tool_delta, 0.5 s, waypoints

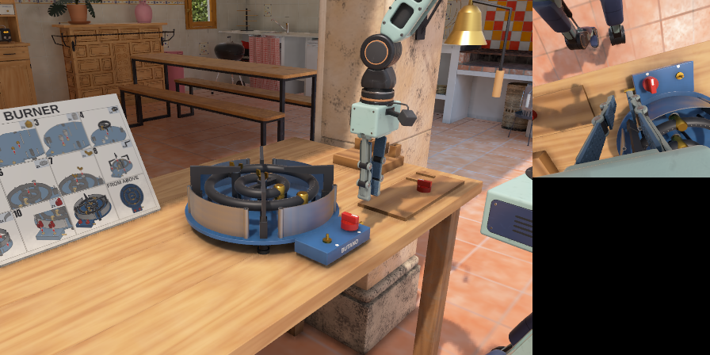R 220 358 923, 0 100 0, -68 0 -74, 26. Base. Camera 462, 0 34 94, 100 0 0

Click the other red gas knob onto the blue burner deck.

R495299508501500494500 B500500500
